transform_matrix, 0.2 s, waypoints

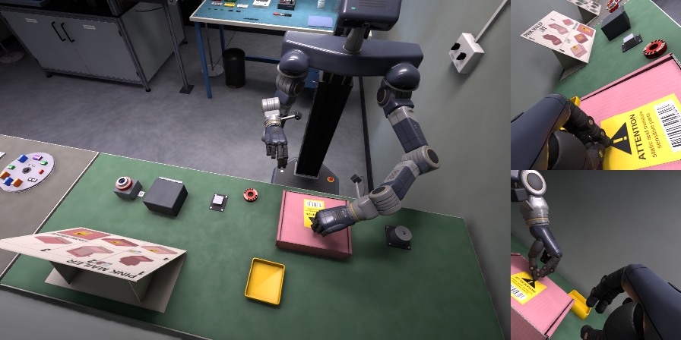R 454 -191 1014, 62 18 -76, 73 22 64, 22, tips 15 28 124, 24 65 125, 6 66 125, -10 41 66, -21 39 60. L 632 -29 928, 7 -19 -98, -32 93 -20, 0, tips 15 -44 120, 25 -49 125, 4 -47 124, -10 -42 60, -22 -40 54. Base. Camera 991 -182 1699, -58 -11 -81, -20 98 1
right matrix: -0.282 0.732 0.620 0.454 0.959 0.220 0.178 -0.191 -0.006 0.645 -0.764 1.014; gripper: 0.022; thumb: 0.015 0.028 0.124; index: 0.024 0.065 0.125; middle: 0.006 0.066 0.125; ring: -0.010 0.041 0.066; little: -0.021 0.039 0.060
left matrix: -0.945 -0.321 0.066 0.632 -0.328 0.925 -0.192 -0.029 0.000 -0.203 -0.979 0.928; gripper: 0.000; thumb: 0.015 -0.044 0.120; index: 0.025 -0.049 0.125; middle: 0.004 -0.047 0.124; ring: -0.010 -0.042 0.060; little: -0.022 -0.040 0.054
base: 0.000 0.000 0.000

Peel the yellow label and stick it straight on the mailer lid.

right matrix: -0.283 0.733 0.619 0.454 0.959 0.219 0.178 -0.191 -0.005 0.644 -0.765 1.013; thumb: 0.014 0.028 0.124
left matrix: -0.945 -0.321 0.061 0.632 -0.327 0.927 -0.183 -0.028 0.003 -0.193 -0.981 0.921; thumb: 0.014 -0.042 0.121; index: 0.026 -0.051 0.126; middle: 0.004 -0.051 0.126; ring: -0.010 -0.042 0.059; little: -0.022 -0.041 0.055
